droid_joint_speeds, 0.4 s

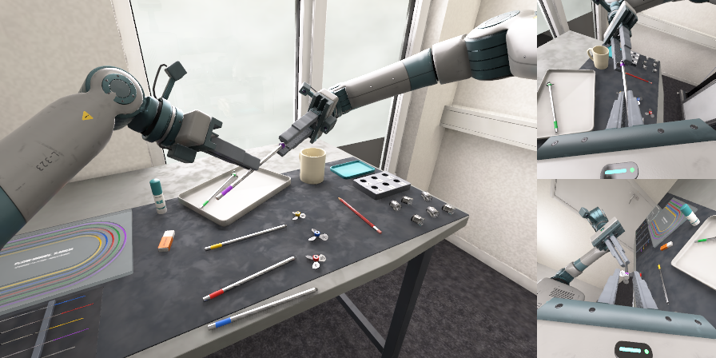R joints 93 43 -118 68 4 79 132, 647 -183 202, -24 94 -22, 47 -8 -88, 31. L joints 64 23 -56 95 -85 67 -12, 625 -82 191, -4 -81 -58, -94 -18 31, 7. Torso joints 691. Camera 197 164 409, 74 -49 -46, -57 -82 -3

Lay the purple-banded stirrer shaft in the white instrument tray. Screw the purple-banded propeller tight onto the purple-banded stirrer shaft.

[0.01, 0.00, 0.00, 0.01, -0.01, -0.01, 0.01, 0.52, 0.00, 0.00, 0.00, 0.00, 0.00, 0.00, 0.00, 1.00, 0.000]
